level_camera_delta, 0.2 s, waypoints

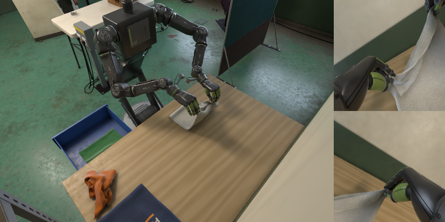R 121 838 722, 48 82 -30, 56 -56 -61, 0, tips 15 39 125, 22 53 126, 5 52 126, -13 47 122, -28 49 109. L 249 948 885, 25 84 -48, -58 53 62, 0, tips 15 -44 123, 26 -54 126, 5 -45 123, -12 -47 122, -28 -49 109. Base. Camera 1849, -3 76 65, 100 5 0

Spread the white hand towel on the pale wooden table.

R511515488500500500500t504536482i497477490m500490495r500500500l500500500 L508512492500500500500t504473484i493518491m500505496r500499500l500500500 B500500500
